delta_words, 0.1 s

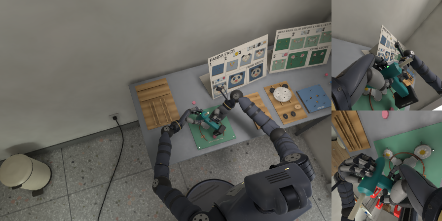R 233 1322 490, -63 1 -78, -18 97 16, 21, tips 17 22 107, 17 71 108, 6 46 62, -10 43 56, -22 42 51. L 193 1302 522, 98 19 -4, -7 15 -99, 35, tips 15 -25 124, 21 -75 126, 4 -75 125, -13 -75 121, -28 -71 109. Base. Camera 1440, -1 92 40, 100 1 0

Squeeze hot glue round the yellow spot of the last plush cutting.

R right 1 near 5 tipaway 0 close 15t501510497i501491497m500500500r500500500l500500500 L right 1 up 1 near 6 tipaway 0 close 15t505459482i500524494m501511497r500504500l499501500 B500500500
